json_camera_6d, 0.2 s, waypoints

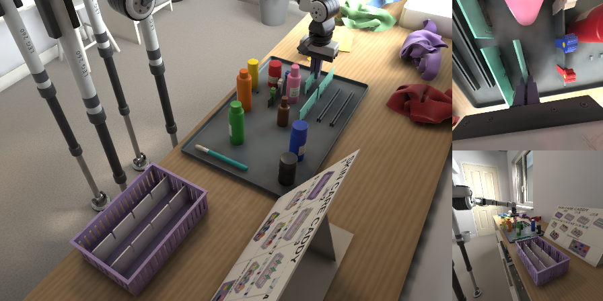R 288 -248 1222, 5 68 73, -84 -37 40, 2. Base. Camera 1554, -5 -69 -73
{"arm": {"position": [0.288, -0.248, 1.222], "rotation": [-0.543, 0.631, -0.554, -0.838, -0.366, 0.404], "gripper": 0.002}, "base": [0.000, 0.000, 0.000]}

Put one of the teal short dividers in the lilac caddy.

{"arm": {"position": [0.288, -0.254, 1.215], "rotation": [-0.542, 0.631, -0.555, -0.838, -0.366, 0.404], "gripper": 0.000}, "base": [0.000, 0.000, 0.000]}
